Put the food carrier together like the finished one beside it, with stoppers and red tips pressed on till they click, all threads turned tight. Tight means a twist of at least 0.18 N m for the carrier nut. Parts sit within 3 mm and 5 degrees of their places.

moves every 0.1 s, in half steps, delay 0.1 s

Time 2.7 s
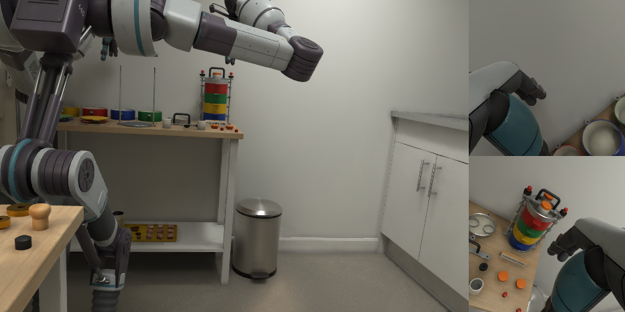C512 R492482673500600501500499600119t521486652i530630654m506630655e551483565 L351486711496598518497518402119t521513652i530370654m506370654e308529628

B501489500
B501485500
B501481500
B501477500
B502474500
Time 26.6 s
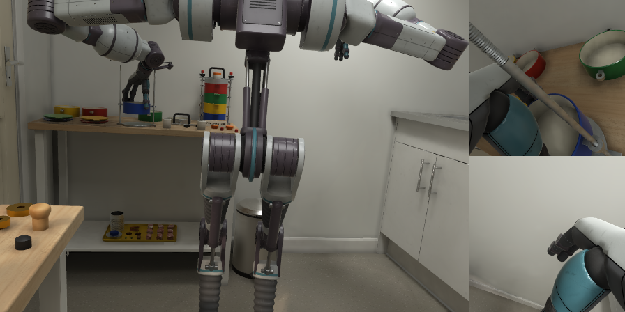C512 R622467710500600501500499600119t521486652i530630654m506630655e682464599 L391540684494600499575503433116t521513652i530376655m506378655e345460578

L498546500
L500528500
L500510500
hold
L500502500
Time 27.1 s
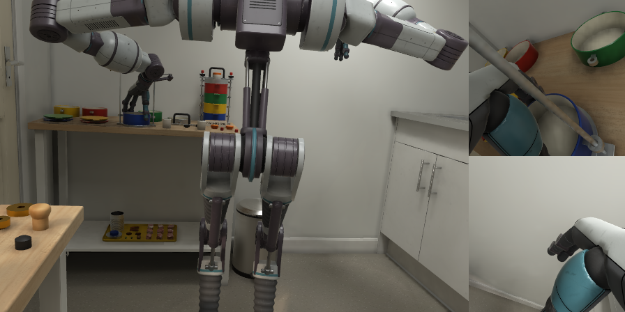C512 R622467710500600501500499600119t521486652i530630654m506630655e682464599 L391550685494600498575504433116t521513652i530376655m506378655e346466580

hold
Lt501484503i499511502m500506500
Lt500495501i500504501m500502500
Lt500501500i500499500m500499500
hold
Li500499500m500499500
Lt500499500m500499500
Lt500501500i500499500m500497500
Lt501503499i500495498m500491499
Lt501506497i500490496m500489497
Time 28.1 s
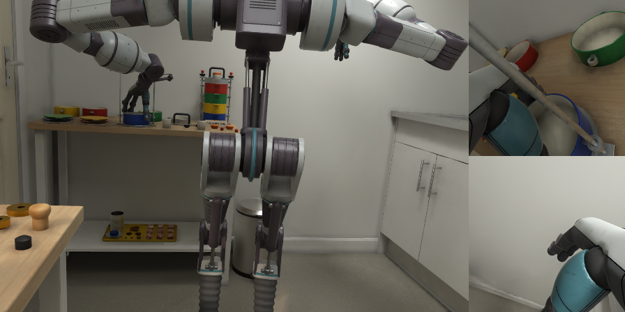C512 R622467710500600501500499600119t521486652i530630654m506630655e682464599 L391551685493600499575504433119t521517650i530371654m506373655e346466580

Lt500508495i500485492m500489495
Lt500505497i500493496
Lt501502498
Lt501498500i500502501
Lt501499500
